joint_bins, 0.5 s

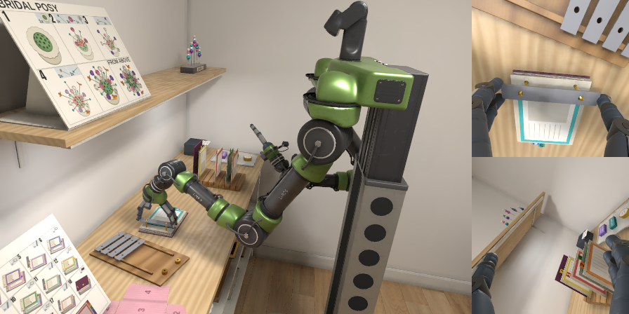R joints -10 -49 140 -146 -53 -93, 318 -354 292, 59 -79 16, -35 -43 -83, 126, tips 0 -80 142, 12 80 143, -12 79 144. L joints -18 22 93 -8 -75 -161, 630 49 56, 0 -9 -100, 100 0 0, 126, tips 0 73 145, 12 -70 147, -12 -70 146. Torso joints 564. Base. Camera 155 1094 760, 17 -92 -36, -98 -20 6

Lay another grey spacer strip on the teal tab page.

128 128 128 128 128 128 255 128 128 128 128 128 128 128 128 128 128 128 126 128 130 129 225 128 128 128 128 128 128 128 128 128 128 128 128 128
